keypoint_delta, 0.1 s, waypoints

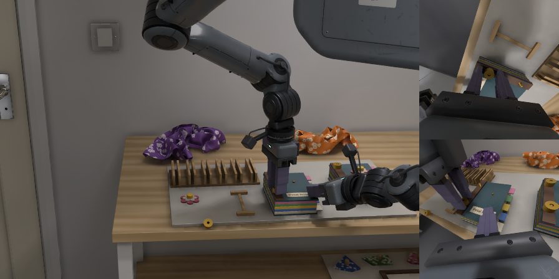R 257 663 1313, -54 41 74, 81 0 59, 0. L 170 656 1323, 0 100 0, -32 0 95, 31. Base. Camera 731, 0 38 93, 100 -1 0

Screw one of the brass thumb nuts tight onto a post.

R501503499502506498502505498 L500501500472499476528499523 B500499500
